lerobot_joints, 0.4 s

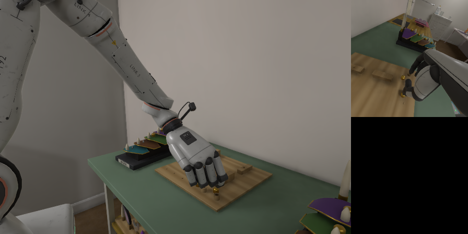R joints -28 16 120 -71 69 133, 565 79 44, 30 0 -95, 10 -99 4, 11, tips 24 44 155, 25 90 157, 9 62 106, -14 57 94, -30 55 85. Torso joints 450. Camera 227 -386 379, 42 88 -22, 90 -44 -1
{"j1.pos": -28.1, "j2.pos": 15.6, "j3.pos": 120.5, "j4.pos": -70.9, "j5.pos": 68.8, "j6.pos": 133.3, "grip.pos": 8, "thumb_x.pos": 24.3, "thumb_y.pos": 43.7, "thumb_z.pos": 154.7, "index_x.pos": 24.9, "index_y.pos": 90.0, "index_z.pos": 156.6, "middle_x.pos": 9.0, "middle_y.pos": 62.0, "middle_z.pos": 105.6, "ring_x.pos": -13.9, "ring_y.pos": 57.1, "ring_z.pos": 93.5, "little_x.pos": -30.0, "little_y.pos": 55.3, "little_z.pos": 84.9, "t1.pos": 450.1}

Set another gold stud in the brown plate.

{"j1.pos": -27.5, "j2.pos": 16.2, "j3.pos": 120.1, "j4.pos": -71.1, "j5.pos": 69.5, "j6.pos": 133.2, "grip.pos": 8, "thumb_x.pos": 24.3, "thumb_y.pos": 43.4, "thumb_z.pos": 154.8, "index_x.pos": 24.6, "index_y.pos": 89.9, "index_z.pos": 156.5, "middle_x.pos": 8.8, "middle_y.pos": 62.2, "middle_z.pos": 105.4, "ring_x.pos": -14.0, "ring_y.pos": 57.2, "ring_z.pos": 93.1, "little_x.pos": -30.4, "little_y.pos": 55.2, "little_z.pos": 85.0, "t1.pos": 450.1}
